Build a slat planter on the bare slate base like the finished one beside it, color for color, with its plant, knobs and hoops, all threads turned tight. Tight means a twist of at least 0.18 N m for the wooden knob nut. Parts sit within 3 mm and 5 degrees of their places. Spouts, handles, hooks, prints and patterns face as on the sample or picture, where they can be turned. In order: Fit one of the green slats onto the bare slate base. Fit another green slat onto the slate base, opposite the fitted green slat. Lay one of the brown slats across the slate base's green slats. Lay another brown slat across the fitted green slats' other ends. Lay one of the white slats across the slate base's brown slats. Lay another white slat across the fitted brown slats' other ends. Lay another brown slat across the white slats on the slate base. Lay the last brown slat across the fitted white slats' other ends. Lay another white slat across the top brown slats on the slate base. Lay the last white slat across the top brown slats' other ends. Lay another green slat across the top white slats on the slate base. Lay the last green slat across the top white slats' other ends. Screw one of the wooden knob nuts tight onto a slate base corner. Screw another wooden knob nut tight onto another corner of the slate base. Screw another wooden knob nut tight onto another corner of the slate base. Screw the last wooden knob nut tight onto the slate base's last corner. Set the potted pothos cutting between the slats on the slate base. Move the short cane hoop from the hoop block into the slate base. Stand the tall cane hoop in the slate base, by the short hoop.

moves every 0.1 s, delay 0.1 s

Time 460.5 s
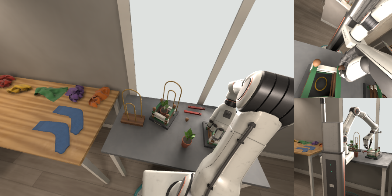C545 R601659340500600500440500420015t517550675i534585677m509589678r486557586l470557577e563542298

Rt511530488i497487495m499484493r500501496l500501497
R498499499501502500500r500501497l500501497
R498499500500501500500r499502498
hold
Rt511529489r499502498l500501499
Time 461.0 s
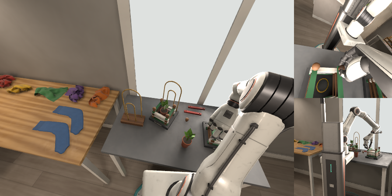C545 R602659340501600500433500426014t518551675i534585677m508589678r486559581l469559573e565543297

R498498499t508522493i498490497m500487495r500501499
Rt503508498i499497499m500496498
Rt499500500i500501500m500501500r500499501l500499501
Rt499499500i500502500
Rt500499500i500502500m500502500
Rt500499499i500502500m500502500l501500500
Rt500494500i499505500m500505500r500500502l501499502
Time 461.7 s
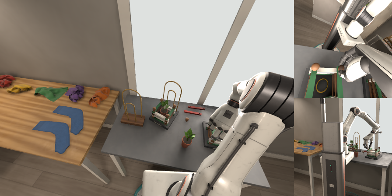C545 R601659340500600500433500426020t518548676i535588677m508591678r486559581l468559573e565543297

Rt502492500i499506500m501503500r500499506
Rt503493501i499504501m501501500r500499505l501498507
Rr500499509l500499505
Rl501499503
Rr500499506l501500502
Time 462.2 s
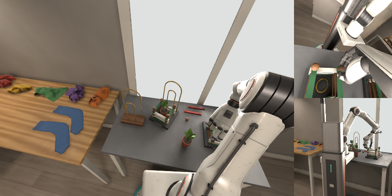C545 R601659340500600500433500426032t521540677i533593678m509594678r486557589l469557579e565542297

Rr500500503l501500502
Rl500500502
Rl500500502
R500493500l500500502
R499485500500499500500
R496478502500492500500l501499502
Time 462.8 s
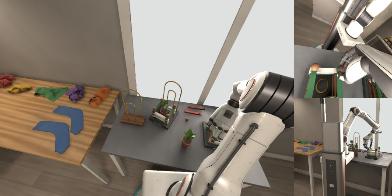C545 R601659339500600500433500426032t521540677i533593678m509593678r486557594l469556582e564542297

R493475505500485500500
R491480506500479500500
R490487506500475500500
R490491506499473500500
R490493506499473500500
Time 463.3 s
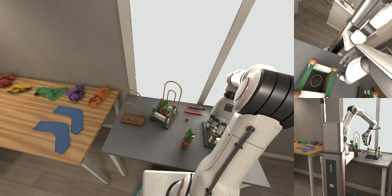C545 R598647342500600501458501409032t521540677i533593678m509593678r486557594l470555584e557539295

R489494506500473500500
R489495505500473500500
R489495505500473500500
R489496506500473499500
R488497506500474499500
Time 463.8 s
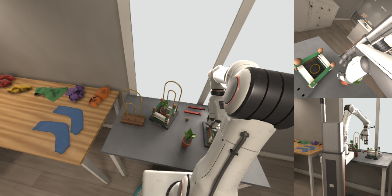C545 R592644346499600500511500401032t521540677i533593678m509593678r486557594l470555584e548536292

R488498507500474500500
R488499507500474500500
R488500508500474500500
R487501509500473500500
R488501509500473500500
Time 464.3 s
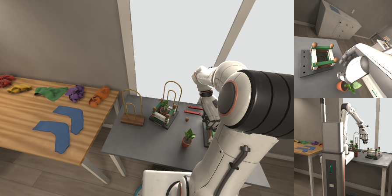C545 R586644350500600500558500419032t521540677i533593678m509593678r486557594l470555584e541532285

R487503510500473500500
R487505512501474500500
R487507514501474500500
R488509516501473501500
R488512521501473501500
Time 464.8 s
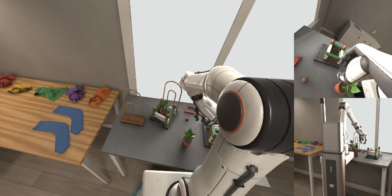C545 R578646357501600499591499458032t521540677i533593678m509593678r486557594l470555584e537530277

R489516524501474500500
R490523529501474500500
R493529534501474500500
R497534537501477501500
R501536537501481501500
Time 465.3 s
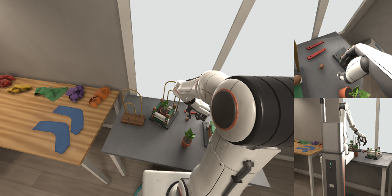C545 R572657372501600499600499509032t521540677i533593678m509593678r486557594l470555584e536531282

R504536532502487500500
R505535527502493500500
R505526516502498500500
R504517507502500500500
R502507502
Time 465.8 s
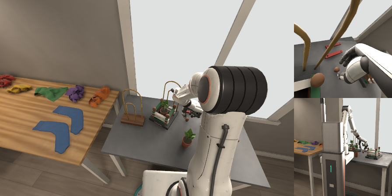C545 R573676388500600498595501531032t521540677i533593678m509593678r486557594l470555584e538539300

hold
hold
hold
hold
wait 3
R500503499
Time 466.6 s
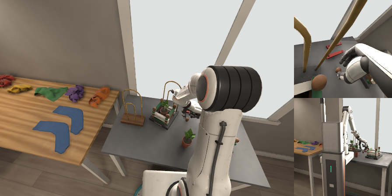C545 R573678389500600500595500530032t521540677i533593678m509593678r486557594l470555584e539539302

R499508499
R499512499
R499514499
R499512499
R500509499
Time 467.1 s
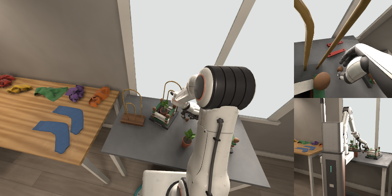C545 R573684389500600500595500530032t521540677i533593678m509593678r486557594l470555584e539541305

R500504499
hold
hold
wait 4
R501499498
hold
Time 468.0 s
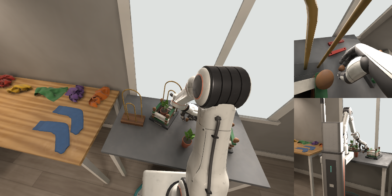C545 R573686388500600500595500530032t521540677i533593678m509593678r486557594l470555584e539542307

R500499499
hold
Rt501503500i500496500m500498500
Rt501505500i500494500m500495500
Ri500494500
Rt500504500i500494500m500495500
Rt500504500i500494500m500495500
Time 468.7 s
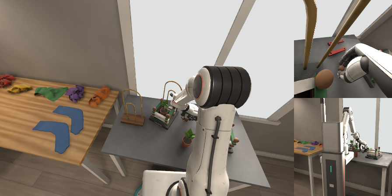C545 R573686388500600500595500530025t521543677i533589678m509590678r486557594l470555584e539542307

Rt500504500i500494500m500495500
Rt500499500i500493500m500501500
Rt500504499i500497499m500498499
Rt501511497i499496498m500495498r500500497l500500498
Rt501514496m500493497r500500496l501500496
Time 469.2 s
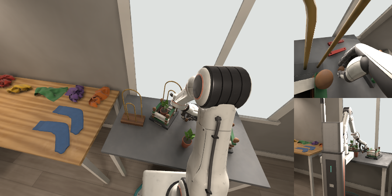C545 R573686388500600500595500530018t521544677i534580679m509587678r486557594l470555584e539542307

Ri499496498r500500496l501501496
Ri499495498r500500496l501501496
Rm500493497r500500496l501501496
Rr500501496
Rr500501496l500501497
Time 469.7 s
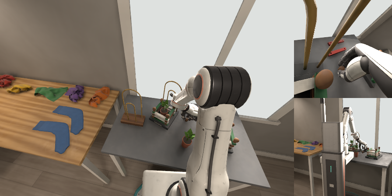C545 R573686388500600500595500530016t522547676i534581678m509587678r486557588l470556579e539542307

R500498499r500501496l500501497
R501493499
R502487498500499500500t501513497r499501496l500501497
R507477495500496500500m500492497
R513469490500493500500i499494498r499502498l500501498
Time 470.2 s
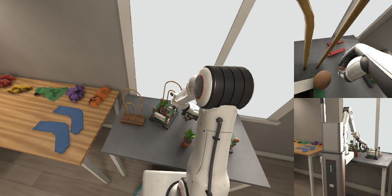C545 R573683388500600500595500531016t522547676i534581678m509587678r486558582l470558574e539541305

R521467483500491500500t501514496r500502499l500501499
R527468478500491501500t501516495i499493498m499491497r500502499
R530468476500493501500r500502499
R530467476500496500500i498493498m499490496
R530467476500498499500
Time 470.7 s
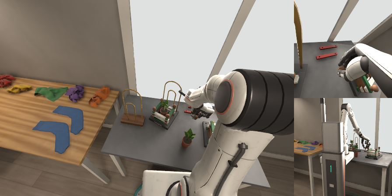C545 R584668381500600500590500544015t522547676i534581678m509587678r486560580l469560572e541532285

R529469477
R528472480499500500500
R527478483
R520490489
R511501494
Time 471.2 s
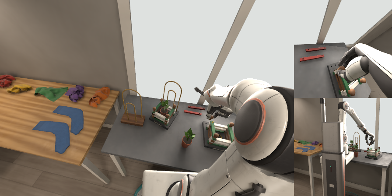C545 R601650368500600500588500547015t522548676i534580678m508587678r486561579l469560572e539529269

R504504498
Rt500513496i499495498m500491496
Rt500510497i499496499m500492497
R500499499
Rt500511497
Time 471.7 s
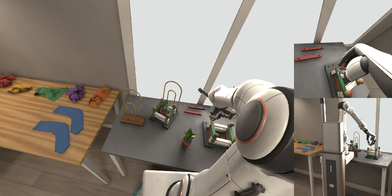C545 R604651366500600500588500547015t522547676i534580678m508587678r486561579l469560572e540529269

hold
hold
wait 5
R503502501
R505505502
R504507502
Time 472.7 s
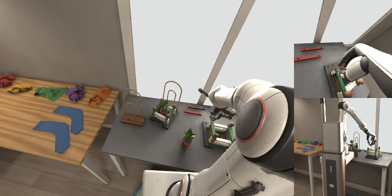C545 R605651367500600500588500547015t522547676i534580678m508587678r486561579l469560572e540529269

R503507501
R502507500
R500507499
R499507499
R500505500
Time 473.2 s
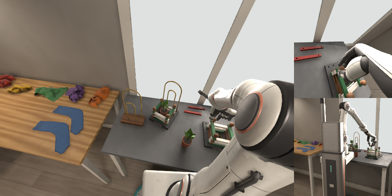C545 R606656367500600500588500547015t522547676i534580678m508587678r486561579l469560572e542530273

Rt500513496m500491496
R500502499t500514496i499497499m500490496
Rt500515496
Rm500489496
Rt499512497i500498499m500490496
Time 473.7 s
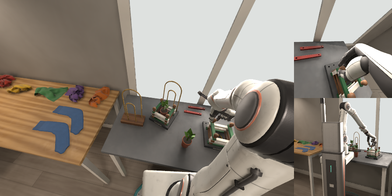C545 R606657367500600500588500547014t522548676i533579678m509587678r486561579l469560572e542530274

Rt499510497m500491496
Ri500499499
hold
R500498499
R500494499
R499489500
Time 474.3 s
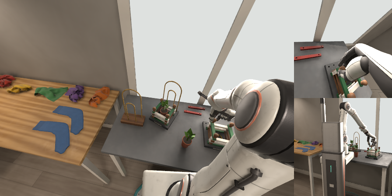C545 R606657367500600500588500547014t522547676i534579677m509587678r486561579l469560572e542530274

R499487500
R500488500
R500493499
R500497499
hold
